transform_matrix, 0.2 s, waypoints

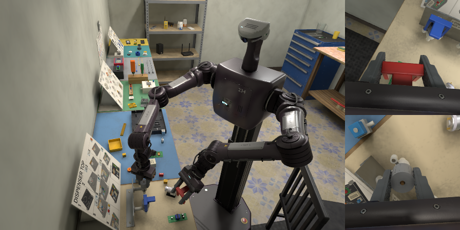R 585 -159 98, 0 0 -100, -39 92 0, 33. L 551 42 177, 65 -14 -74, -22 -98 0, 54. Base. Camera 1005 438 1037, -58 -58 -58, -73 69 4
right matrix: -0.919 -0.394 0.000 0.585 -0.394 0.919 -0.002 -0.159 0.000 -0.002 -1.000 0.098; gripper: 0.033
left matrix: 0.727 -0.215 0.652 0.551 -0.159 -0.977 -0.145 0.042 0.668 0.002 -0.744 0.177; gripper: 0.054
base: 0.000 0.000 0.000

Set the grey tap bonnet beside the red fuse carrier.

right matrix: -0.666 -0.746 0.001 0.585 -0.746 0.666 0.000 -0.158 0.000 -0.001 -1.000 0.098; gripper: 0.000
left gripper: 0.044
